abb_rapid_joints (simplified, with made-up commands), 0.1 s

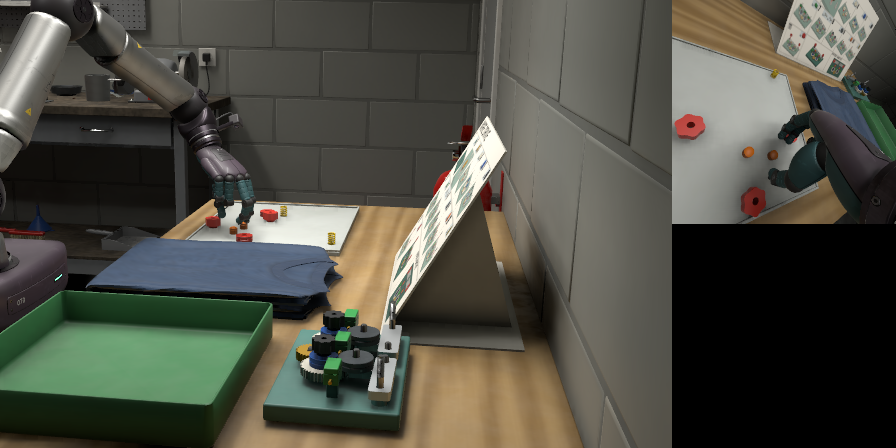R joints -71 40 -4 80 -35 73 117, 357 437 48, 0 0 -100, 81 -58 0, 46, tips 15 16 124, 24 77 125, 7 77 125, -10 40 66, -21 40 59. Torso joints 565. Base. Camera 733 -1094 412, -11 97 -24, 99 11 2
MoveAbsJ [-70.9,39.6,-4.3,80.3,-34.8,73.1,117.5], v10, fine, tool0;
g_MoveTo 46.3;
Set_thumb [14.6,15.8,124.4];
Set_index [23.8,77.1,125.5];
Set_middle [6.7,77.0,125.1];
Set_ring [-10.1,40.2,66.1];
Set_little [-21.2,39.5,59.2];
Set_torso [565.3];
Set_base [0.0,0.0,0.0];

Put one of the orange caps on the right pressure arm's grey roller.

MoveAbsJ [-70.9,40.3,-4.4,80.9,-34.9,71.9,118.2], v30, fine, tool0;
g_MoveTo 39.5;
Set_thumb [14.6,17.8,124.4];
Set_index [23.8,76.1,125.5];
Set_middle [6.8,76.0,125.0];
Set_ring [-10.2,40.3,65.9];
Set_little [-21.5,39.5,58.6];
Set_base [0.0,0.1,0.0];
